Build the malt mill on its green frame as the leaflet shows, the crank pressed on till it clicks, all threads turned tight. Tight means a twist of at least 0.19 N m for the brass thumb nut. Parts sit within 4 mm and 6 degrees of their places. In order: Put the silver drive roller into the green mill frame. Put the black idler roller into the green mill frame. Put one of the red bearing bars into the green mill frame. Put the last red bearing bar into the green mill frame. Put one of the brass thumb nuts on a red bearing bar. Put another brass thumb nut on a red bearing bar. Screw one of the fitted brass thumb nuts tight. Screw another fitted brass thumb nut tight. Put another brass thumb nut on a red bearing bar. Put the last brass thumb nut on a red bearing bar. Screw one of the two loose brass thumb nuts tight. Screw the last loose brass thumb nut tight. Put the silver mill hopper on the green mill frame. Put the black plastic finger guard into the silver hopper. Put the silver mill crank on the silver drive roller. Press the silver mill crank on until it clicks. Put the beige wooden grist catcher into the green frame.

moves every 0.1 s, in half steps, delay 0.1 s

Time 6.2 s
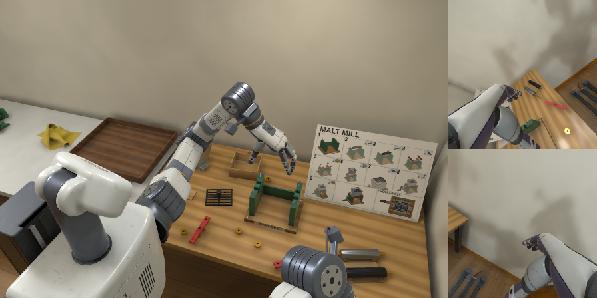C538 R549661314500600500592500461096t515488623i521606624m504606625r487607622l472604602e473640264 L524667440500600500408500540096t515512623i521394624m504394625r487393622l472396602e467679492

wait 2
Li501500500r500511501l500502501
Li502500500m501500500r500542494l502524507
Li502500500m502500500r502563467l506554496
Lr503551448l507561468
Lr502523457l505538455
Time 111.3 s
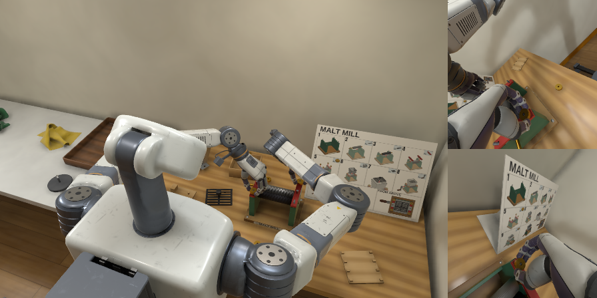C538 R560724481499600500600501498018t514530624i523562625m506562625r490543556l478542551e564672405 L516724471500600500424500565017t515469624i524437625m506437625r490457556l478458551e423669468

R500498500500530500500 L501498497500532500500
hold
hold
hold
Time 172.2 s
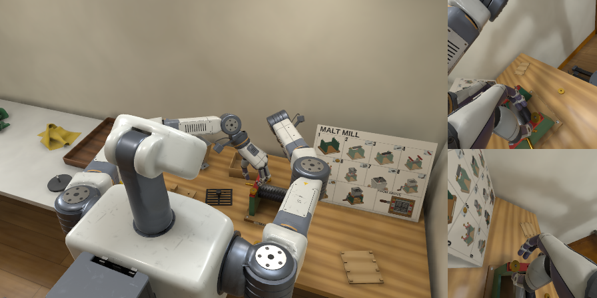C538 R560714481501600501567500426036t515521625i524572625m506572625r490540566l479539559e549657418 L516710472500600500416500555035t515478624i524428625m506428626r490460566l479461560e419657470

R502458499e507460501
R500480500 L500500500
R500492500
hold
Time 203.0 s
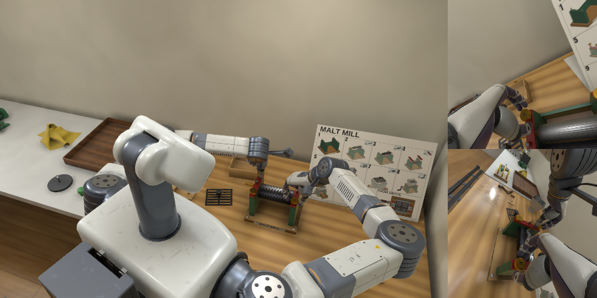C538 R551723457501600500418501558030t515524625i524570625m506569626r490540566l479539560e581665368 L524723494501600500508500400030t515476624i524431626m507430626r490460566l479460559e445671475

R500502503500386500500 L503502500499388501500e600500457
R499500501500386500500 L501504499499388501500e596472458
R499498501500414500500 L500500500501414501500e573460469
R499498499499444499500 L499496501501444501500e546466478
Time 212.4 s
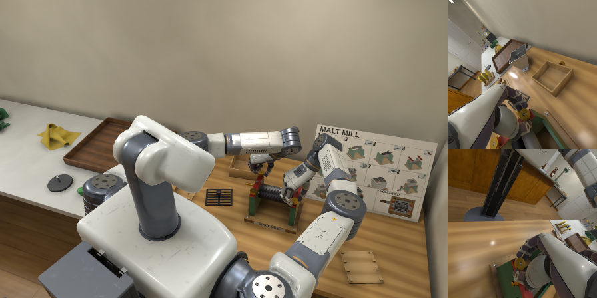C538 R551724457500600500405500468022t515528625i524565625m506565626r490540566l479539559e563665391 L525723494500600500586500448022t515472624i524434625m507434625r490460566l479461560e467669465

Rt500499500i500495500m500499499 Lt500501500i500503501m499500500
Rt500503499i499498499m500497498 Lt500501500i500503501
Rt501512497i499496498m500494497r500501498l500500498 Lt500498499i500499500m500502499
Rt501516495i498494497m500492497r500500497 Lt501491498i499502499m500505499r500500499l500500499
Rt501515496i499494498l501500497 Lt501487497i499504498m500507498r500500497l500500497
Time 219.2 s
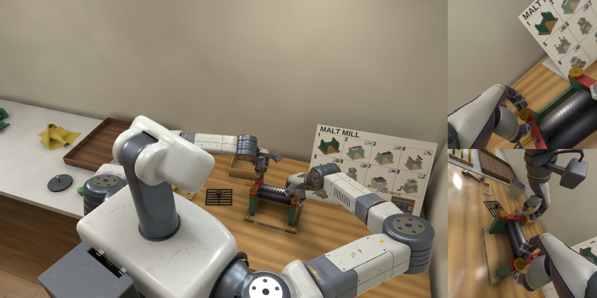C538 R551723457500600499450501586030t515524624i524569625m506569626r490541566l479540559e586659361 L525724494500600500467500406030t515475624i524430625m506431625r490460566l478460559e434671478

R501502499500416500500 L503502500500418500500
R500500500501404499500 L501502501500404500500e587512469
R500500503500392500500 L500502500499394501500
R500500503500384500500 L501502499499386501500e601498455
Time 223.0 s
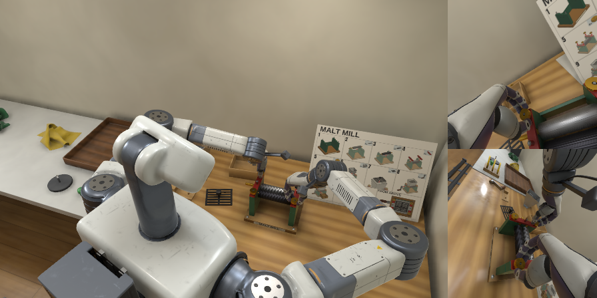C538 R551724457501600500448501586018t514530624i524563625m506563625r490543556l478542551e586658360 L524724494499600500467500406017t516469624i524437625m505438625r490458556l478458551e433658480

R500500500500568500500e501448504 L499500499500566500500
R500500500500564500500t503513496 L500498500500564500500
R499500499499566501500 L501498499500566500500t499484495r500499500
R500500500500572500500 L500500497500568500500
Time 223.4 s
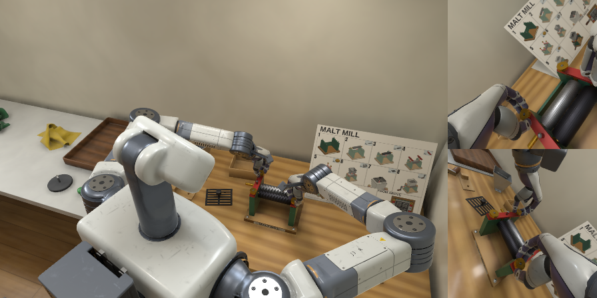C538 R551724457500600499493501600018t514530624i524563625m507563625r490543556l478542551e586652361 L524724494499600500427500431017t516469624i524437625m505438625r490458556l478458551e425657481

R500498500500574500500t503514496m499491497 L499500499499572499500e480488502
R500498500500574500500t503517495i498492498m499490496 L499500499499572499500
R500498500500570500500 L500498500500570500500
R500498500500570500500e477510542 L500498500500568500500
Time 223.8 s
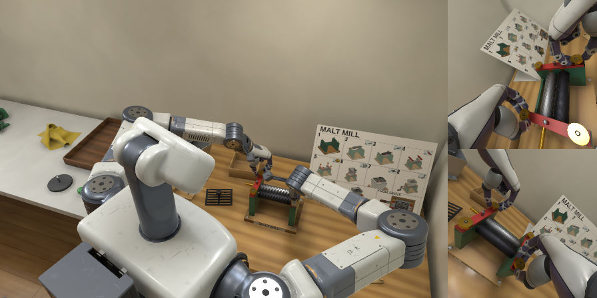C538 R551724457500600499543501590018t514530624i524563625m506563625r490543556l478542551e583655367 L524724494500600500403500475017t515469624i524437625m505437625r490457556l478458551e421656481

R500500500500568500500t503513496i499494498m500493497 L500500500501568499500e510536496
R500500500500576500500 L500498500501576499500e521566491
R500500500500584500500t503515496 L500498500500586500500e544584482
R500498500500584500500t502514496 L500500500500586500500e563564481
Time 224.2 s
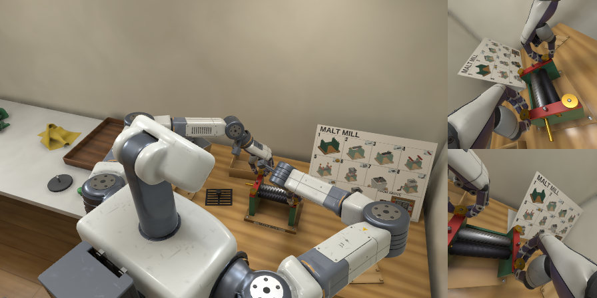C538 R551724457499600500582501557018t515530624i524563625m506562625r490543556l478542551e576658377 L524724494500600500403500526017t515469624i524437625m505438625r490457556l478458551e427667479

R500498500499566499500t502516495i499493498m500492497 L500500500500568500500
R499498499499546499500t503519494i499492497m500491496 L500500500500546500500
R499498499500524500500 L500498500501524501500
Rt502514496i499494498m500493497
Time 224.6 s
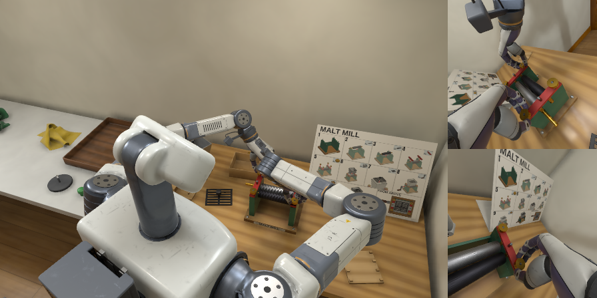C538 R551724457500600500598500518017t515530624i524563625m506563625r490543556l478542551e571661384 L525724494500600499423501564017t515470624i524437625m505438625r490457556l478458551e436671477

hold
hold
R500498500500502500500t502509498i499496499m500495498 L499500499500502500500t499489497i499506498m501506498
R500498500500500500500t500502500i500499500m500499500 Lt500497500i500501500m500501500
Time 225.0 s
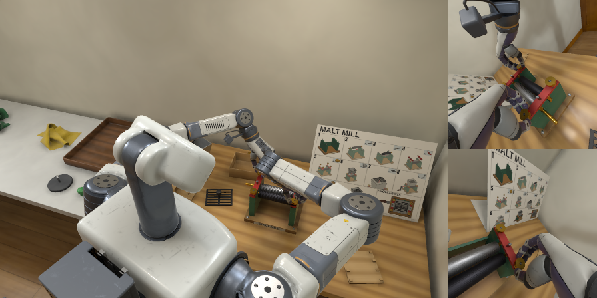C538 R551724457500600500599500516018t514530624i524563625m506563625r490543556l478542551e571661384 L525724494500600500424500565017t515470624i524437625m505438625r490457556l478458551e437671477

R500500500500486500500t500499500i500502500m500501500e507490493 L499500499500486500500t500501500i500498500m500499500
R500500500500466500500t500497500i500504500m500503500 L497500500500466500500t500503500i500496500m499496500
R499500499500442500500t500496500i500504500m500504500 L497500500500442500500t500504500i500495500m500495500
R499500499500422500500e543480447 L500500500500422500500t500503500
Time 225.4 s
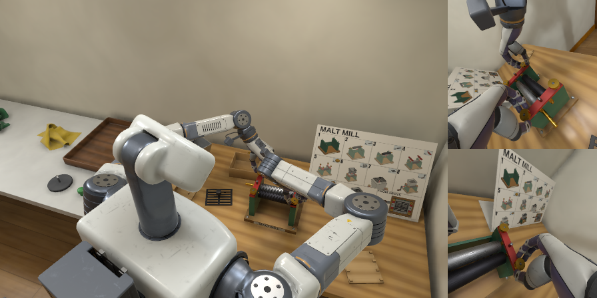C538 R551724457500600500593500538025t514526624i525566625m506566626r490543556l478542551e574659380 L524724494499600500412499547025t515473624i524433625m505433626r490457556l478458551e430671478

R501500499500414500500m500503500r500500501l500500501 L501498499501414499500t500501500
R501500499500416500500t501499500i500501500r500500503l500498504 L500498497500416497500t500501500m500498500r500501504l501502502
R501500499500422500500i499501500r500499503l500499503 L500498497499422499500m501499499l500502505
R500500500500422500500i499501500r500498506l501498505e528484451 L500500497497420500500r500503504l500502505
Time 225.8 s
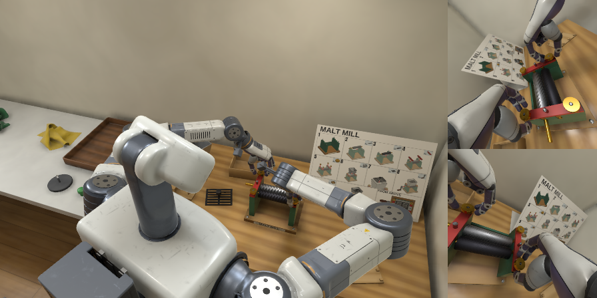C538 R551724457500600499555500583029t515525624i524568625m506569626r490542559l478541554e582656369 L524724494500600500401500490029t515475624i524431625m506431626r490458559l479460553e420668480

R500500500500420503500r500499504l500500503 L503500500500418500500r500501505l500501503e503500500
R501500499500418503500i500501500r500500504l500500503e518468466 L501500501500418500500r500501505l500500502
R501502499500420503500r500500502l500500502 L503500500500418500500l501500502
R501498501501426501500r500500502 L503498500500424500500
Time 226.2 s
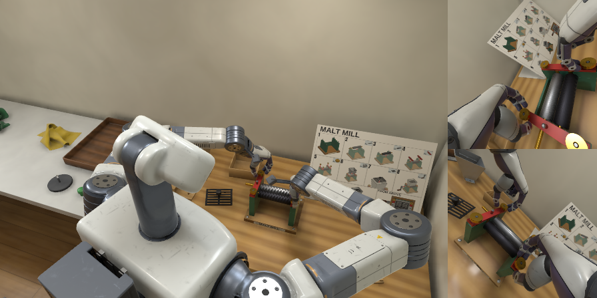C538 R551724457500600499502501600030t515524624i524569625m506569626r490541563l478540557e586650362 L524723494500600500422500438029t515475624i524431625m506431625r490460565l478461557e422669479

R501500501500432500500r500500502l501500501 L501502501500432500500r500500501l500500502
R504500501501436499500r500500502l501500501 L500502500500436500500l500500502
R501500501501434501500r500499501e499546501 L500500500500434500500
R500500500500430500500r500499501l500499501e493578504 L501500499500430500500
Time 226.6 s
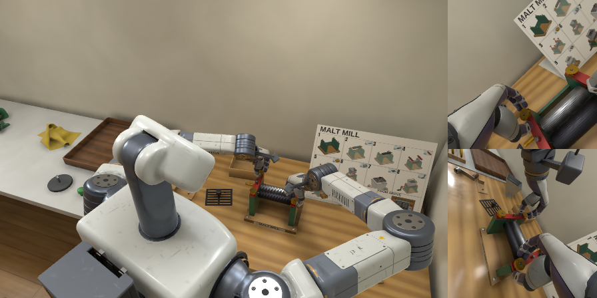C538 R551724457500600499456501590030t515524624i524569625m506569626r490541566l479540559e586654361 L524723494500600500460500408029t515475624i524431625m506431625r490460566l479461559e431672478

R500500500500426500500 L503502500499426501500
R501502499500418500500 L503502500499418501500
R501500501500404500500 L501502501499406501500e587508472
R499502501500392500500 L500502500500394500500
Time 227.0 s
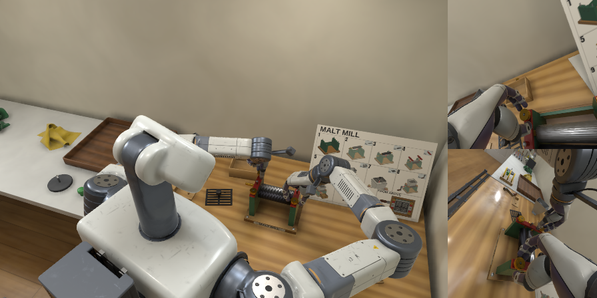C538 R551724457500600499414501550030t515524624i524569625m506569626r490540566l478539559e581665368 L525724494500600499517499402029t515475624i524431625m506431625r490460566l479461560e446675474

R500500503500384500500 L501500501500386500500e600498457
R499500501500388500500 L500504500499390501500e594476459
R499498501500412500500 L500498500500414503500e574456470
R500500500500444497500 L500498500501446501500e546464481
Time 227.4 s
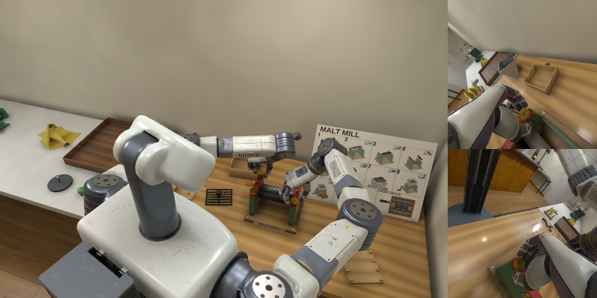C538 R551724457499600500402499479030t515524624i524569625m506569626r490540566l478539559e566665387 L525724494500600500579500438029t515475624i524431625m506431625r490460566l479461560e464671466

R501498499500472497500 L500496500500474500500
hold
R501500501 L500500500
L500502500500500500500
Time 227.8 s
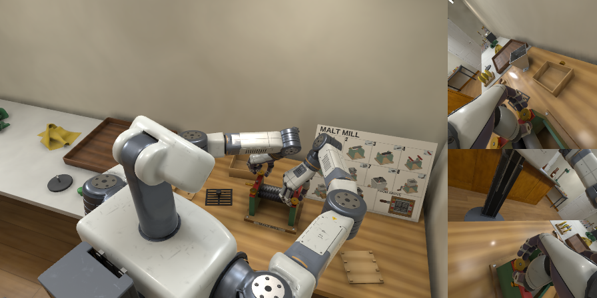C538 R551724457500600500406500467030t515524624i524569625m506569626r490540566l478539559e563665391 L525723494500600500585500448029t515475624i524431625m506431625r490460566l479461560e466668465

hold
L500500500
hold
R500502500
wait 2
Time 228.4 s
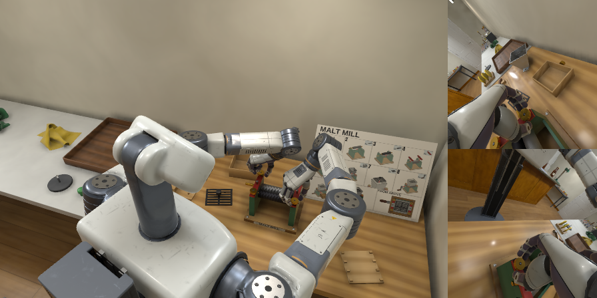C538 R551724457500600500405500467030t515524624i524569625m506569626r490540566l478539559e563665391 L525724494500600500586500448029t515475624i524431625m506431625r490460566l479461560e466669465

hold
Rt500505500i500496500m500494500 Lt500496500i500505500m500504500
hold
Rt500505500i500496500m500494499 Lt500496500i500506500m500504500
Rt500502500i500495500 Lt500496500m500504500
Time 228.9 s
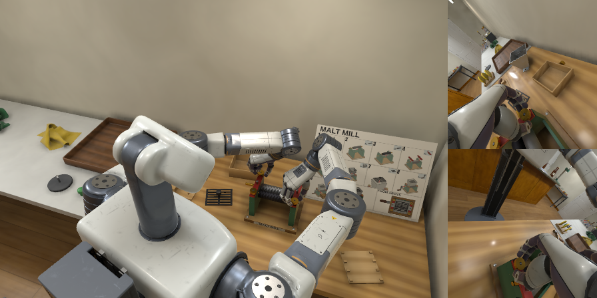C538 R551724457500600500405500467022t515528624i524566625m506564626r490540566l478539559e563665391 L525724494500600500586500448022t515472624i524435626m506434625r490460566l479461560e466669465

Rt500499500m500499499 Lt500501500i499501499m500504500
Rt500501500i499500500 Lt500499500i499503499m499500500
Rt501510498i499498499m500495499r500500499l501500499 Lt501491498i499506499m500503499r500500499l500500499
Rt501516496i499495498m500493498r500500497l501500497 Lt501484495i499509498m500506497r500500497l501500497
Rt501513496 Lt501483495i499510497m500507497
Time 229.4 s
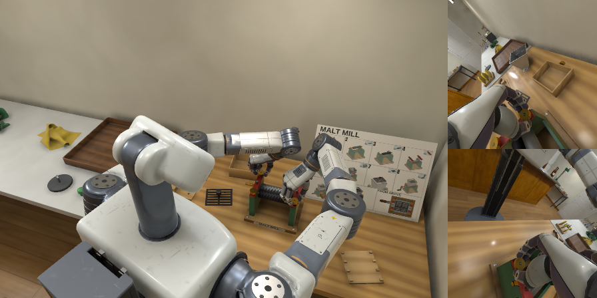C538 R551724457500600500405500467019t515530625i523564625m507563626r490540565l479539558e563665391 L525724494500600500586500448019t515470624i524436626m506436625r490460565l479461558e466669465

R500500500500502500500t501514496i499494498m499493497r500500497l501500497 L500500500500502500500t501483495i498511497m500508497r500500497l501499497
Rr500500497l501501497 L500500500500504500500r500500497l501500497e499488504
R501500499500506500500t502514496i499493498r500500497 L500500500500506500500t502483495e496482507
R500500500500510500500r500500497l500500498 L501500499500510500500i498511496r500500497l500500498e494480508
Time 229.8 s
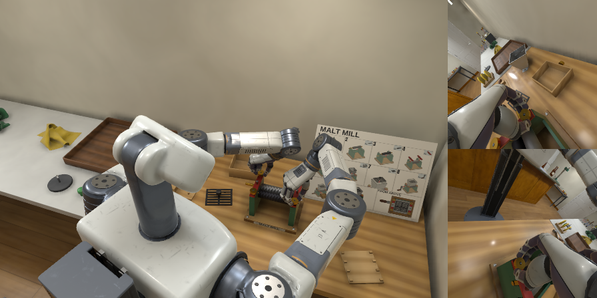C538 R551724457500600500405500469018t514530624i523564625m506563625r490540561l479540555e563665390 L525724494500600500584500446018t515470624i524437626m506437625r491460561l480461555e466667466

R500500500500522500500r500500497l500500498 L501500499500522500500t502482494l500500498e486478514
R500500500500540500500 L501500499500540500500r499499497
R501500499500574500500t502515495m500493497r500501498l500501498 L500500500500574500500t502481494i498512497m499508497l500499498e448476536
R500500497500602500500t503516495e580506401 L500500500500602500500
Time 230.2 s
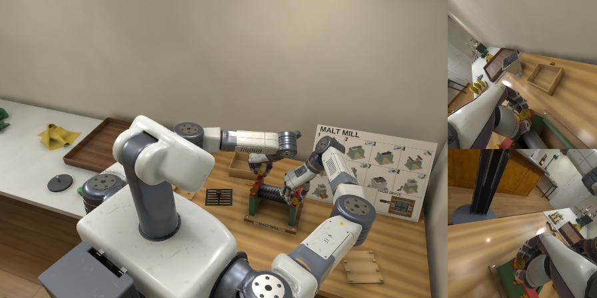C538 R551724458501600499400501499018t514530624i524564625m506562625r490540558l479540552e571666382 L525724494500600500564500423017t515469624i524437626m506437625r490459558l479460553e460662470

R500500497500612500500t503517495i499492498r500501499l500501499 L499500499500610500500
R500500497500610500500t503519494i498491497m500491497r499501499l500501499e561482408 L499500499499608499500i498512496r500499499l500499499
R499500499503598500500t503518494e545464432 L500498500499596499500
R499498499503584500500r500501499 L500498500500584500500e423496521
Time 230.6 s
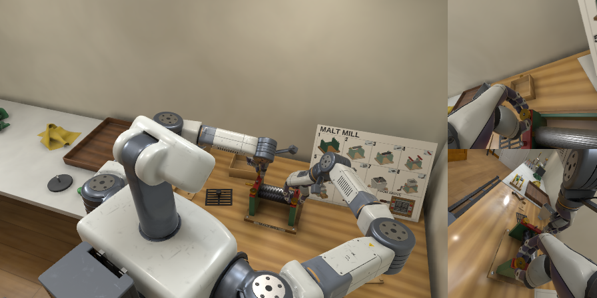C538 R551724457501600499427501568017t514531624i524563625m506562625r490541557l478541551e584663364 L525724494500600500495500400017t516469624i524437626m505437625r490459557l478459551e442658478

R499498499501576501500r500501499 L500500500500576500500t500482494r500498499l500499500
R500500500500572500500 L500500500500570500500
R500498500500568500500e504448499 L499498499500566500500e447488509
R499500499500566500500 L499498499500566500500
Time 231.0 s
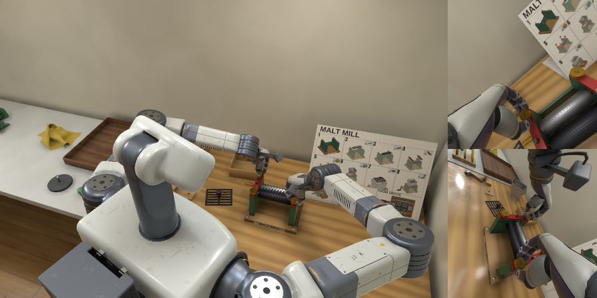C538 R551724457500600499470501595018t514531624i523564625m506563625r490542556l478541551e586653360 L525724494499600500446500416017t516469624i524437626m505437625r490457556l478458551e430657481

R499500499500564500500 L500498500499564499500
R499500499500568500500 L500498500499566499500
R500500500500572500500 L499500499500570500500
R500498500500574500500e487510529 L499500499500572500500e482488501
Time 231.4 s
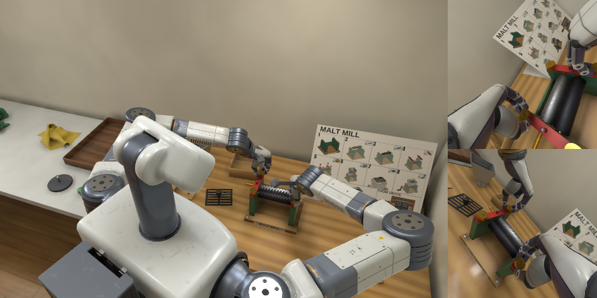C538 R551724457500600500516500599017t514531624i523564625m506563625r490542556l478541551e586652362 L525724494499600500413499450017t515469624i524437626m505437625r490457556l478458551e423656481

R500498500500572500500 L500498500500570500500
R499500501500572500500 L500498500500570500500
R499498501500570500500e472512549 L500498500500568500500
R500500500499572499500 L500498500500572500500e517548495
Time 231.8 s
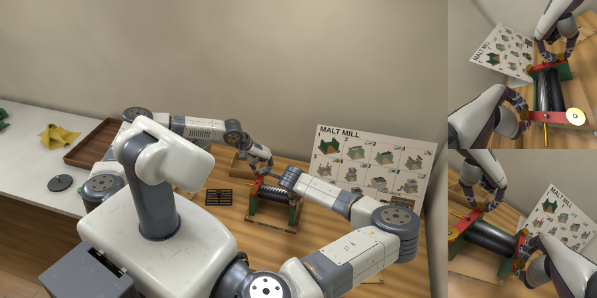C538 R551724457499600501562500578017t514531624i523563625m506563625r490542556l478541551e581655370 L525724494499600500400499497017t515469624i524437626m505437625r490457556l478458551e422657481

R500500500497580500500 L500498500501580499500e531572489
R499498501499588501500 L500498500501588499500t499482494e551580481
R500498500500580500500 L500500500500580500500
R500498500499560499500 L500500500500562500500
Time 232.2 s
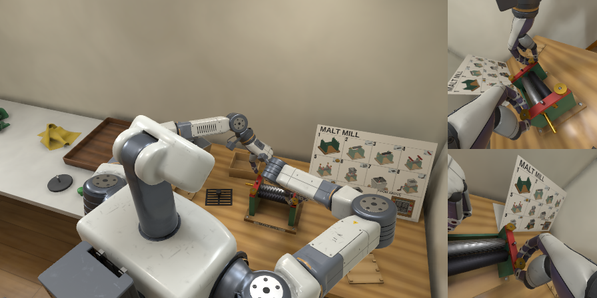C538 R551724457499600501594500533017t514531624i523563625m506563625r490542556l478541551e574658381 L525724494500600500414500551017t515469624i524437626m505437625r490457556l478458551e431671478

R500498500497538500500 L500498500500536500500
L500498500500516500500
hold
hold
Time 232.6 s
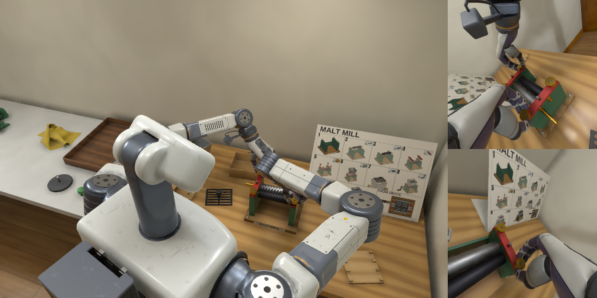C538 R551724457500600500599500517017t514530624i523563625m506563625r490542556l478541551e570659384 L525724494500600499424501565017t515470624i524438626m505437625r490457556l478458551e436671477

Rt504512497i499494499m500493497r500501499
hold
hold
Ri499494498
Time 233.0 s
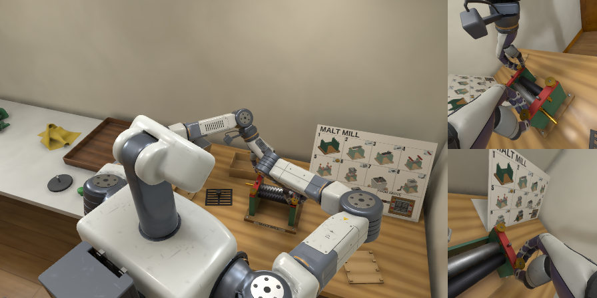C538 R551724457500600500599500517018t515530624i523563625m506562625r490543556l478541551e570659384 L525724494500600500424500565017t515470624i524438626m505437625r490457556l478458551e436671477

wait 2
R500498500500502500500t501509498i499496499m500496498 L500498500500502500500t500487496i499508497m501506497
R499498499500506500500t500503500i500499500m500499500 Lt500496499i500502499m500502499
R497498500500514500500t500499500i500501500m500501500 L500498500500488500500t500501500i500499500m500499500
R497498500500520500500t501497500i500503500m500503500 L499498499501468501500t500503500i499497500m499497500
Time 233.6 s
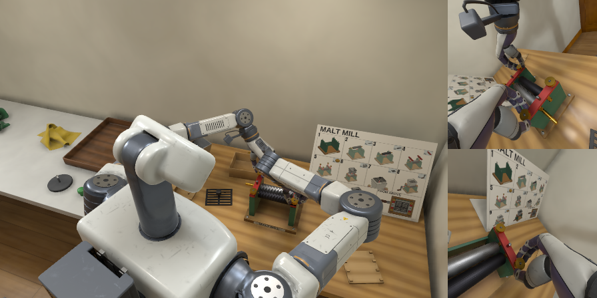C538 R551724457499600500599501512020t514529625i524564625m506564626r490543556l478541551e570660385 L525724494500600500423500563020t515471624i524437626m505437625r490457556l478458551e436671477

R497498500500520500500t501495500i500505500m500505500e488502511 L497500500501440501500t500505500i499494500m500494500
R500500500500520500500 L499500501500418500500t500505500i499493500m500494500r500500503l500500503
R500500500500516500500i500502500m500503500r500500501l500500501 L499500499500420497500t500503500i500496500m501497500r500501504l501502505
Rr500499504l500499503 L500500497500438497500r500504505l501503504
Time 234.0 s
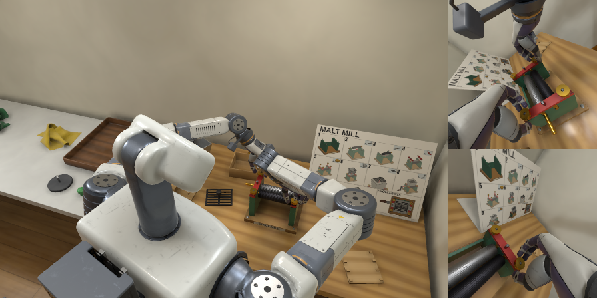C538 R550724457499600500600501499030t515524625i524569625m506569626r490543556l478542551e567660387 L524724495500600500402499520031t515476624i523430626m505430625r490457559l478459554e424670479

Rr500497505l501497504 L501500499499462499500t500499500r500502505l501502504
Rr500498506l501498505 Lr500500504l500501504
Rr500499503l500499503 L500500500500496500500i500501499r500499503l500500503
Rr500500502l500500502 Lr500500502
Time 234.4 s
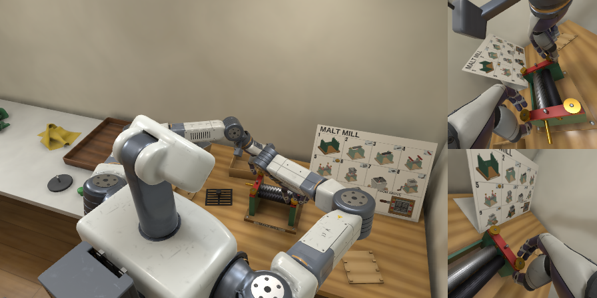C538 R551724457499600500600501498030t515524625i524569625m506569626r490540562l479539556e567661387 L525724494500600500400500503030t515475624i523430625m506431625r490459564l478461559e421669479

Rr500500502l500500502
Lr500501501
Rr500500502l501500502
Rr500500502 Lr500500501
Rl500500501
R500502500l500500501
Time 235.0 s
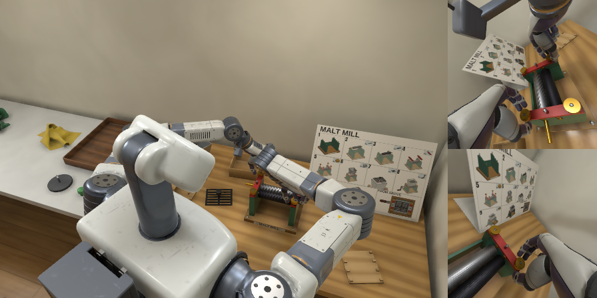C538 R550724457499600500600501498030t515524625i524569625m506569626r490540565l479539559e567661387 L524724494500600500400500503030t515475624i523431625m506431625r490460566l479461559e421669479

hold
hold
hold
Rt500506500i500495500m501494500 L500502500t500496500i500503500m500504500
R500502500
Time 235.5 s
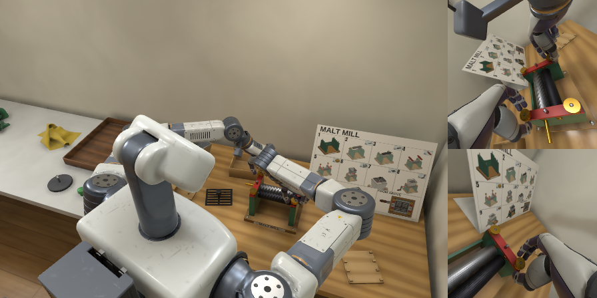C538 R550724457499600500600501498028t515525625i524568625m506568626r490540566l479539560e567661387 L524724494500600500400500503028t515475624i523431625m506432625r490460566l479461559e421669479

R501502501500502500500t500506500i500495500m500494500 L500502500t500496500m500504500
Rt500505500i500499500m500499500 Lt500496500i500503500m500505500
Rt500506498i500497499m500496498 L500502500500502500500t500499500
R500502500500502500500t502519493i499491497m500490495r500500498l500501498 L500500500499504501500t500501500i500503501m500499500
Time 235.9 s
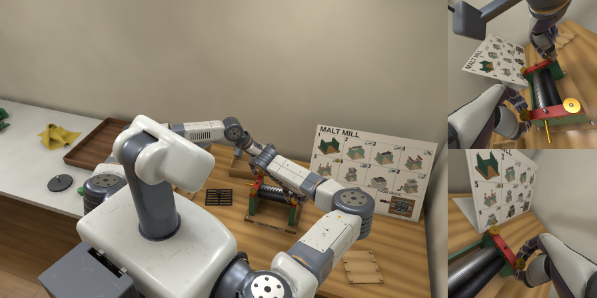C538 R551724457499600500600501497020t515530625i524565626m507564626r490540566l479539560e567661388 L525724494500600500400500503021t515472625i523435625m506436626r490460566l479461559e421669479

R500502500500514500500t503529488i498485495m499484493r500500497l501500497 L500502500499514501500i500503501
R500500500500524500500t504532486i497484495m499483493l501500497 L499502501500524500500t500498499i500499500m500502499
R500500500500530500500t504532486r500500497l501501497 L499502501500530500500t501486497i499504498m500508498r500500499l500500499
R500500500500530500500i497485494m499484493r500500497l501500498e483500517 L500500503500530500500t502480494i499508497m500511496r500500497l501500497
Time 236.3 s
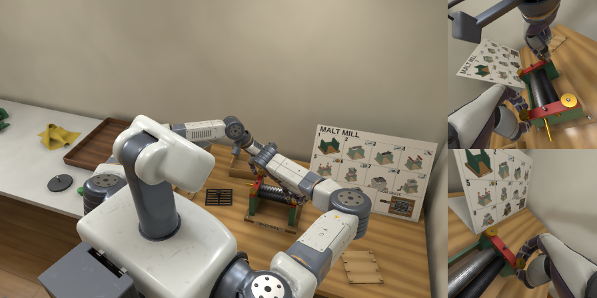C538 R551724457499600500599501483016t515531624i523563625m507563625r490540562l479539556e565662390 L524724494500600500402500517020t515470624i523435625m506436625r490460566l478461559e423670479

R500500500500530500500i498484494l500500498e481490518 L500500500500530500500t501484495e520500500
R500500500500530500500r500500497l500500498e481488518 L500498500500530500500t501481494i499509497m500510496r500500497
R500500500500532500500 L501498499500530500500t501479492i498511496m499512495r500500497l501500498
R500500500500532500500r500501497l500501498e480502517 L501500499500530500500l500500498
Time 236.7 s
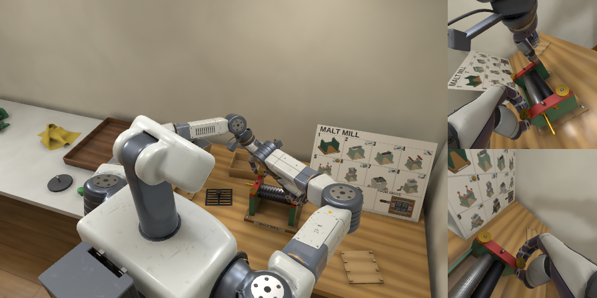C538 R551724457500600500593501462016t514532624i524562625m506563625r491540559l479540554e561661393 L524724495500600500408500538017t516469624i523436625m506437625r490460562l479461556e428670479

R500500500500530500500e483494514 L500498500500530500500t500478492i499510497r500500497l500500498
R500500500500530500500e483488514 L500498500500532500500r500500497l500500498
R500500500500530500500t506531486r499501499l500501499 L500498500500532500500
R500500500500530500500e480494517 L500498500500530500500t499475491i498512496m500512495r500499498l500499498
